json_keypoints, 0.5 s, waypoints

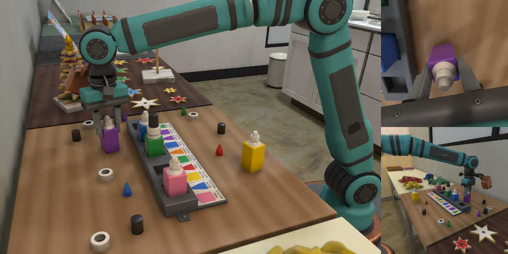R 834 32 61, 0 0 -100, 89 46 0, 39. Base. Camera 717 821 454, -11 -89 -44, -99 12 2
{"arm": {"points": [834.5, 31.7, 181.3, 808.0, 18.3, 61.3, 860.7, 45.8, 61.3]}, "base": [0.0, 0.0, 0.000]}

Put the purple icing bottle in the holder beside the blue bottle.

{"arm": {"points": [826.1, 23.3, 218.0, 800.4, 12.3, 98.1, 851.2, 34.9, 98.0]}}
